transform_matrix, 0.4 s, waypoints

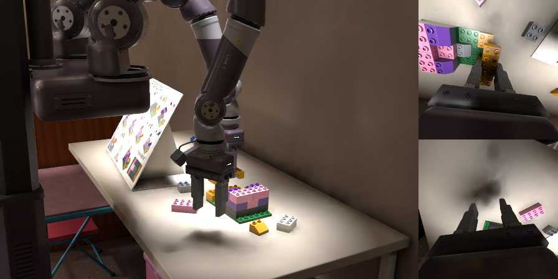R 221 -280 70, 0 0 -100, -44 90 0, 50. L 369 -106 72, 1 0 -100, -2 100 0, 30. Base. Camera -232 -1086 481, 47 84 -27, 88 -48 2
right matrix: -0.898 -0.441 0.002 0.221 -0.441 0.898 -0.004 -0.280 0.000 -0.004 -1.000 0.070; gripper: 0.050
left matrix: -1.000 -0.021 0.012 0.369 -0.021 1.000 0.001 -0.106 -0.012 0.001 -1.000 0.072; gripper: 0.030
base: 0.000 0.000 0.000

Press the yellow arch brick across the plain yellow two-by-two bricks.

right matrix: -0.897 -0.441 0.002 0.221 -0.441 0.897 -0.004 -0.279 0.000 -0.004 -1.000 0.070
left matrix: -1.000 -0.021 0.007 0.357 -0.021 1.000 -0.005 -0.122 -0.007 -0.006 -1.000 0.061; gripper: 0.000
base: 0.001 0.000 0.000
